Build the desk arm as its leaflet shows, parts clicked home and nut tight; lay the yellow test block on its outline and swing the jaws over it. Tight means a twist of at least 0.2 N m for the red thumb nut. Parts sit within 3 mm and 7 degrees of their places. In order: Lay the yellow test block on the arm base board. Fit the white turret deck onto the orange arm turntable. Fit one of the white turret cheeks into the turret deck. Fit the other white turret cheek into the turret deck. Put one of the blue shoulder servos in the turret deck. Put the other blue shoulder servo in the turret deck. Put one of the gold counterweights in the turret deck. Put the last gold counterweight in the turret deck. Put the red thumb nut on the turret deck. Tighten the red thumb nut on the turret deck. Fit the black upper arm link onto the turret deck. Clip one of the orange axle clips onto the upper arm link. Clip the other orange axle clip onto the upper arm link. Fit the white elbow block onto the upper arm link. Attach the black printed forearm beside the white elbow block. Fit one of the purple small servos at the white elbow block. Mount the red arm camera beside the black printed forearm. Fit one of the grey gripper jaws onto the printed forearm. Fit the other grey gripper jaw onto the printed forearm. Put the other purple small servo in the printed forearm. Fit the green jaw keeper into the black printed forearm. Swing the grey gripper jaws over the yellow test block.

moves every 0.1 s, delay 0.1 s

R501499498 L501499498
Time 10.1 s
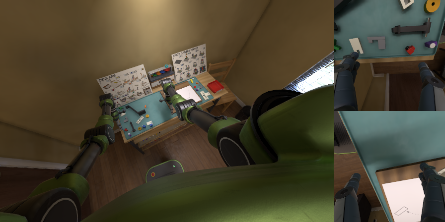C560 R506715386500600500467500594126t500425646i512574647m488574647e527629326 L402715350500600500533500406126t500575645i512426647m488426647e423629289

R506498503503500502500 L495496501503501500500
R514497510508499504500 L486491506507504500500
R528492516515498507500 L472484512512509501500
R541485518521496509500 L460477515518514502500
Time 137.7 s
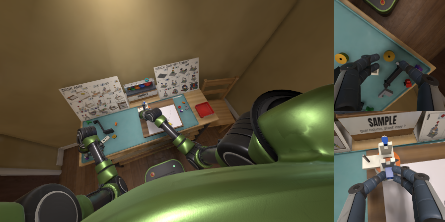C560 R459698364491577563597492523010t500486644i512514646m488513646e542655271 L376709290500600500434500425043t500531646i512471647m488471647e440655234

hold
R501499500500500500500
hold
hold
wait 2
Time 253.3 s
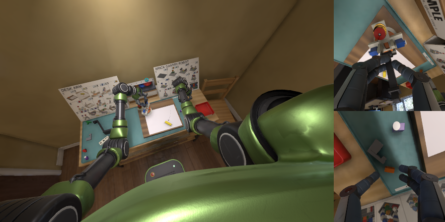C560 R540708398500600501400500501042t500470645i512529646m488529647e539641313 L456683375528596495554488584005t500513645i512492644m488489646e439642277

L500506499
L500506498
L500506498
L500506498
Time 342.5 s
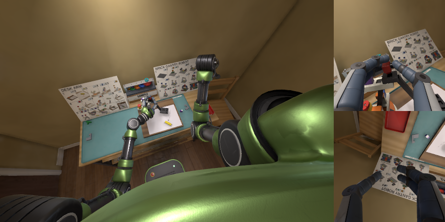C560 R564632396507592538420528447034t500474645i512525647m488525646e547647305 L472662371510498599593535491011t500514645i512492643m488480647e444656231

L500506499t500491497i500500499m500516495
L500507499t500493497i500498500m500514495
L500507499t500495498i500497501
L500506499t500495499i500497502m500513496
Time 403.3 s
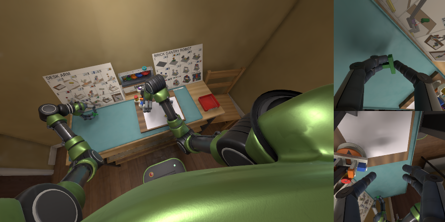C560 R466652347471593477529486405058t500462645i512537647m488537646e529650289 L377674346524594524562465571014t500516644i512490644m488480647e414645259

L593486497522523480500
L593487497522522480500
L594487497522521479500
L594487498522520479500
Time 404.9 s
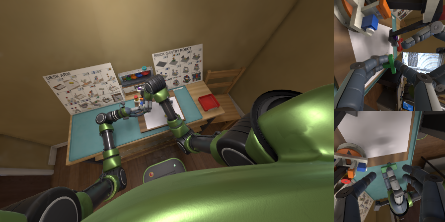C560 R466652347471593477529486405058t500462645i512537647m488537646e529650289 L460662345584541537545411497015t500517645i512490644m488481647e438654244

Lt500493498m500514495
hold
L500500499t500492498i500501500m500515495
Lt500491497i500502500m500516494
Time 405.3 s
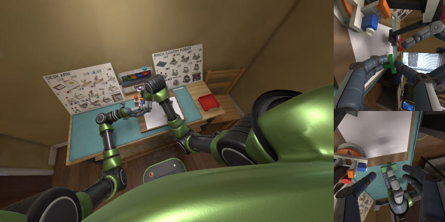C560 R466652347471593477529486405058t500462645i512537647m488537646e529650289 L460662345584541537545411497015t500518645i512490643m488481647e438654244

hold
hold
R498503498 Li500501500m500514495
R496508498t500505500i500496500m500497500 Lt500492498
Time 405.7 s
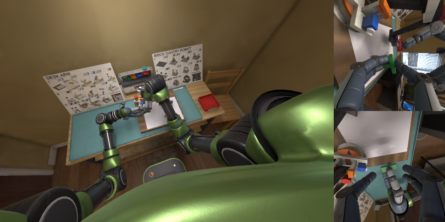C560 R466652347471593477529486405058t500462645i512537647m488537646e529650289 L460662345584541537545411497015t500518645i512490644m488481647e438654244

R494514496501499500500t500502500i500498500m500498500
R494517496t500506500i500495500m500495500 Lt500493498i500500499m500513496
R495517495t500499500i500501500m500499500 Li500499500m500512496
R496515496i500501500 Lt500494498m500511496
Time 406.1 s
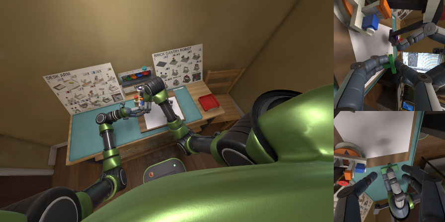C560 R465655346472593477530486406052t500465645i512534647m488534646e530651288 L460662345584541537545411497015t500518645i512490644m488481647e438654244

Rt500498500 Li500498501
R499505498m500501500 Li500499501m500512496
hold
hold
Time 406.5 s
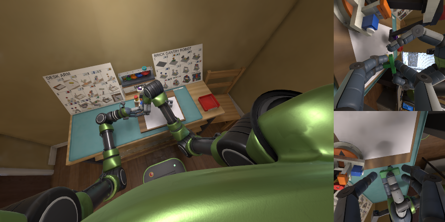C560 R463659346472593477530486406053t500464645i512535647m488534646e531652286 L460662345584541537545411497016t500518645i512488645m488481647e438654244

hold
Rt500505500i500495500m500495500
hold
Rt500505500i500495500
Rt500505500i500495500m500495500 Lt500495498m500511496
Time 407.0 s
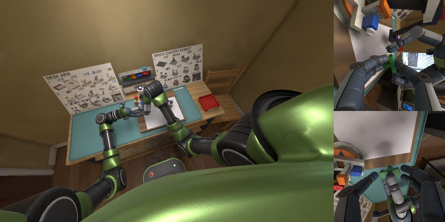C560 R463659346472593477530486406047t500468645i512532647m488531646e531652286 L460662345584541537545411497016t500518645i512488645m488481647e438654244

Rt500505500i500495500m500495500 Li500499500
Rt500501500i500498500m500499500
Rt500506498i500494498m500496499 Lt500492498i500501500m500512496
Rt500512496i500489497m500492498 Lt500490497i500503499m500513495
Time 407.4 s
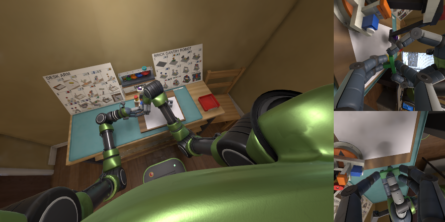C560 R463659346472593477530486406040t500471645i512529647m488527646e531652286 L460662345584541537545411497017t500519645i512488645m488481647e438654244

Rt500515495i500487496m500490497 Lt500489497m500514495
Ri500487497 Lt500490497
Rt500515496i500485496m500494498 Lt500491497m500513496
Ri500484496m500497500 L500500500t500492497i500499500m500512496
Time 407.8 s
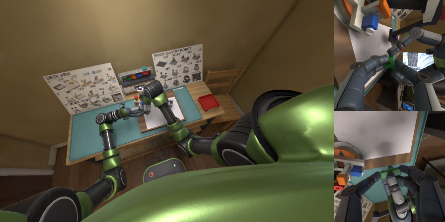C560 R463659346472593477530486406032t500474644i512529646m488518644e531652286 L460662345584541537545411497015t500518645i512490644m488481647e438654244

Rt500514497 Lt500493498m500511497
Rt500513497 Lt500494498i500498501
Rt500511497i500487497m500501500
Rt500509498i500488498m500502501 Lt500493498
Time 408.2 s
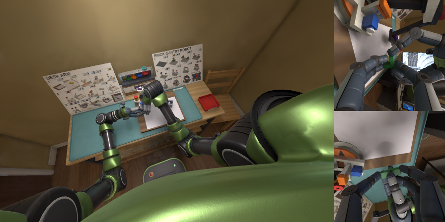C560 R463659346472593478530486406031t500474645i512529647m488516644e531652286 L460662345584541537545411497017t500519645i512489645m488481647e438654244

Rt500507498i500490498m500504501 Lm500511496
Rt500506499i500491498m500504501 Lt500497499m500506498
Rt500505499m500504501 Lt500500499m500501500
Ri500490498 Lt500502500i500499500m500498500
Rt500507498m500501500 Lt500502500i500497500m500497500
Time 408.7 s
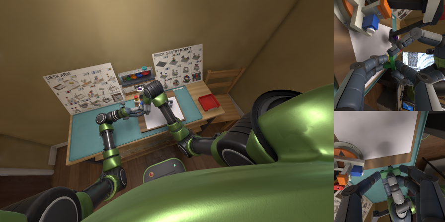C560 R463659346472593478530486406034t500473645i512529647m488520645e531652286 L460662345584541537545411497018t500520645i512489645m488481647e438654244

Rt500508498i500489498m500499500 Lt500503500i500495500m500496500
Rt500509498i500488497 Lt500506500i500490501m500494500
Ri500487497m500498500 Lt500504500i500490501m500496499
Li500492501
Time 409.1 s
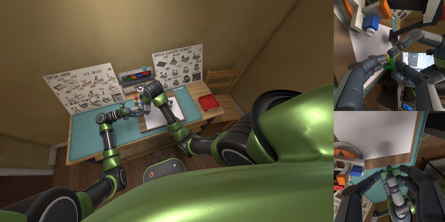C560 R463659346472593477530486406033t500474645i512529647m488520645e531652286 L460662345584541537545411497029t500525645i512482645m488476647e438654245

Rt500507499i500489498
Rt500506499m500501500
Rt500505499i500490498
Rt500504499i500491498m500503500
Rt500503499i500492498 L497497497
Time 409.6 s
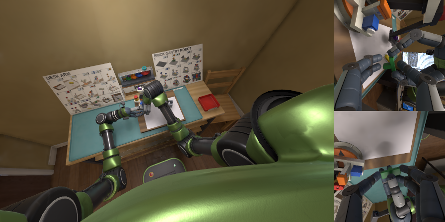C560 R463659346472593477530486406034t500474645i512529647m488520645e531652286 L460662345584541537545411497033t500526645i512476646m488474646e438654245

L489494494
Rt500505499i500490498m500500501 L480490490500500501500
Rt500509498i500488497m500497500 L472488488500499503500
R504497498t500511497i500486497m500495499 L461488486500496508500
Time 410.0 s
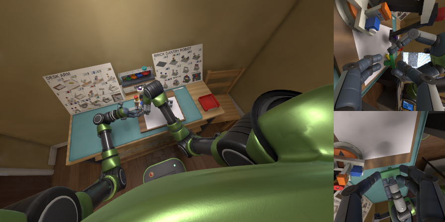C560 R463659346472593477530486406035t500473645i512529647m488522646e531652286 L456660343583541537545411497033t500526645i512476646m488474646e437654244

R509491497500501500500i500487497m500497499 L446490484500491515500
R520489489501504498500t500508498i500489497 L431493482500486523500
R534491478502508495500t500506499i500490498m500502501 L420495480499481530500
R551495474503513491500t500504500m500503501 L414496479498476536500
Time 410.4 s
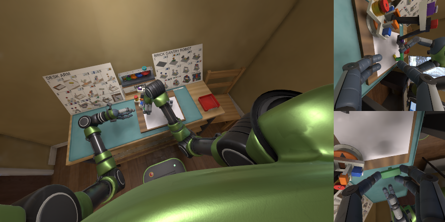C560 R467657344472594479528487405033t500474645i512529647m488518645e532652285 L439658339572553545559419502033t500526645i512476646m488474646e436654242

R568497481504519488500i500491498 L411496478497472539500
R577498499505523485500t500504499m500502500 L410496478495470541500
R580499520506527484500t500503499i500492498m500502500 L410497479494468541500
R569499542506528483500i500493499m500502501 L410497480493468539500
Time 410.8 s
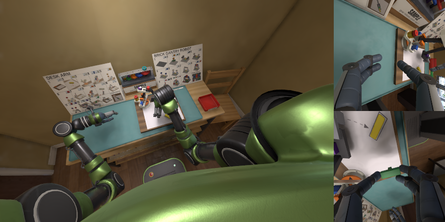C560 R489656342481598489504490401035t500473645i512529647m488521646e540655277 L407658333524578558583453529033t500526645i512476646m488474646e435655238

R551500562506527483500i500492498m500501500 L410498481493469536500
R529502571506525484500t500507499i500490498m500499500 L418498482494473531500
R508505570505521487500t500508498m500498499 L431498485495479524500
R497510556504515490500i500489498m500498499 L451498489497486516500
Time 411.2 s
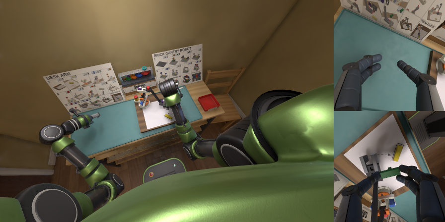C560 R502657361496600497476496403035t500473645i512529647m488521646e536652286 L381658327480582553581484556033t500526645i512476646m488474646e434655237

R495517535503509494500t500507498i500490498
R497519518t500506499i500491498
Rt500505499 L497499498500498502500
Rm500501501
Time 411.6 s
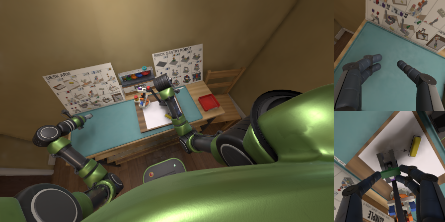C560 R501662370501600500468500405034t500474645i512529647m488520645e533651290 L373657325470581550579491561033t500526645i512476646m488474646e434655237

R500503500
Ri500490498
Rt500505499i500491498
Rt500504499
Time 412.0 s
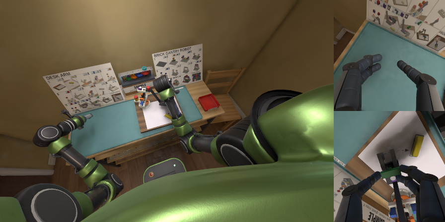C560 R500663370501600500468500405035t500474645i512529647m488522646e533651290 L373657325470581550578491562033t500526645i512476646m488474646e434655237

R501499499i500492498
Rm500501500
R502501499501500501500
R501503499502501502500i500491498
R501505499t500506499i500490498m500499500
R501506499
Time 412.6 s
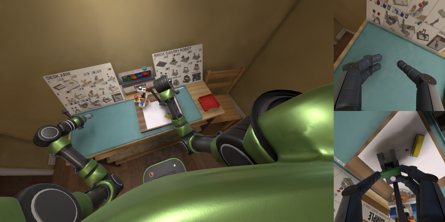C560 R500664370500600501467501405035t500473645i512529647m488522646e534651289 L373657326470581550578491562033t500526645i512476646m488474646e434655237

R501506499
R501507499i500491498
R501507499t500505499
R501507499i500492499m500501500
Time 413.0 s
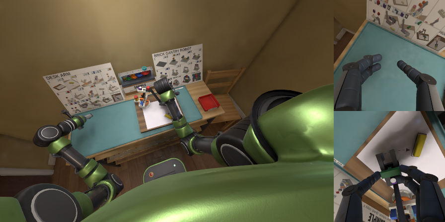C560 R500666370499600502467501406035t500473645i512529647m488521646e535652288 L373657326470581550578491562033t500526645i512476646m488474646e434655237

R501507499t500504499
R501507500
Rt500503499i500493498m500501500
hold
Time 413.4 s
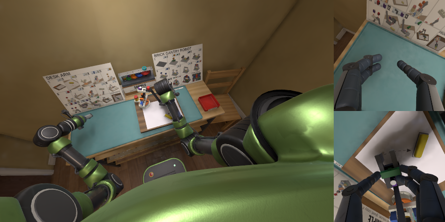C560 R501668370499600502467501406035t500473645i512529647m488522646e535652287 L373657326470581550578491562033t500526645i512476646m488474646e434655237

Rt500504499i500492498
Rt500507498i500490498m500498499
R501502499t500511497i500487497m500495498
Rt500511497i500486497m500495498
R501499499t500511497m500496499
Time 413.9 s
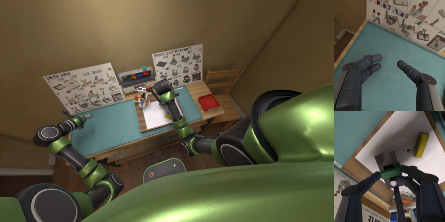C560 R501668370499600502467501406033t500474645i512529646m488519644e535652287 L373657326470581550578491562033t500526645i512476646m488474646e434655237

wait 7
Rt500510498
Rt500505499i500493499
Rt500499500i500500501m500501500
Rt500498500i500502500m500502500
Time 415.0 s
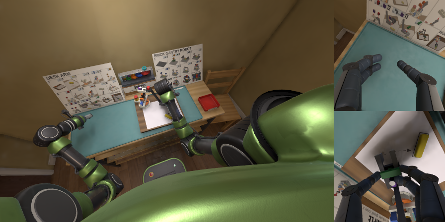C560 R501668370499600502467501406033t500474645i512529647m488517644e535652287 L373657326470581550578491562033t500526645i512476646m488474646e434655237

Rt500497500i500503500m500503500
Rt500497500i500504499m500504500
Rt500495500i500505500m500511501
Ri500502500m500511502
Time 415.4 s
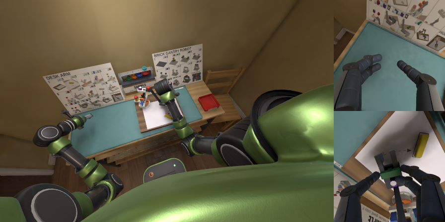C560 R501668370499600502467501406042t500469645i512533646m488523644e535652287 L373657326470581550578491562033t500526645i512476646m488474646e434655237

Rt500497500m500510502
Ri500499500
Rt500499501m500503501
Rm500502500
hold
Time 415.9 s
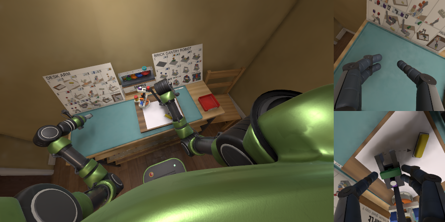C560 R501668370499600502467501406050t500466646i512534647m488533647e535652287 L373657326470581550578491562033t500526645i512476646m488474646e434655237

R501496499m500501500
R501490499
R501483499501500504500
R502479498503499509500
R502480498506499519500
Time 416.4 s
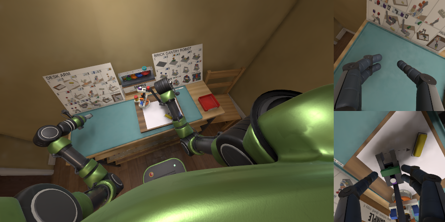C560 R501664370496600503467501406051t500466646i512534647m488533647e535652287 L373657326470581550578491562033t500526645i512476646m488474646e434655237

R502485498510500531500
R502495498510501533500
R502506498508501527500 L501498499
R501510498505501517500
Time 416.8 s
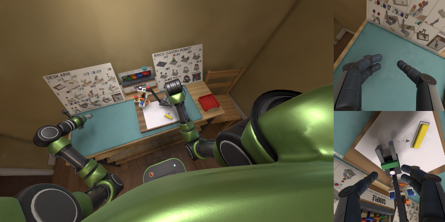C560 R500661370467594512467500406051t500466646i512534647m488533647e542654279 L373657326470581550578491562033t500526645i512476646m488474646e434655237

hold
hold
hold
hold
